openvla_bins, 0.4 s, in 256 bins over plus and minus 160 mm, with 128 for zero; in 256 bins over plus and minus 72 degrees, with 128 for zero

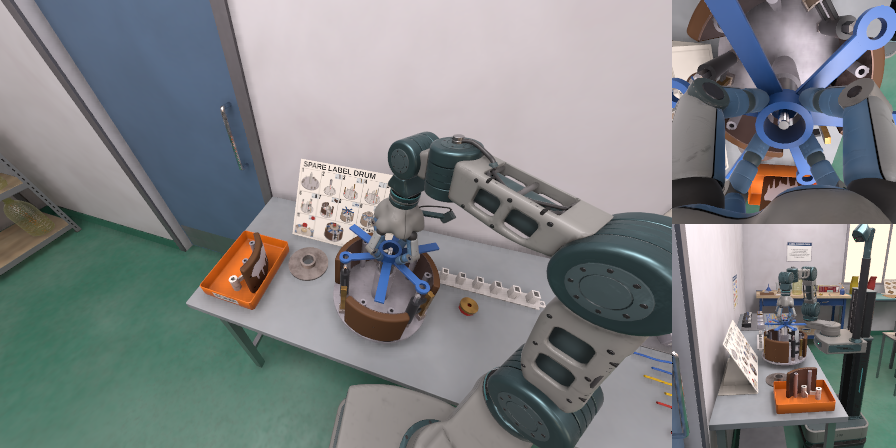R 137 64 612, 0 70 71, -85 37 -37, 48, tips 0 -33 156, 34 0 157, 0 34 157, -33 0 156. Base. Camera 740, 0 -70 -71

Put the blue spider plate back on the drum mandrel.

128 130 131 128 129 128 53 128 128 128 128 128 128 128 128 128 128 128 128 128 128 128
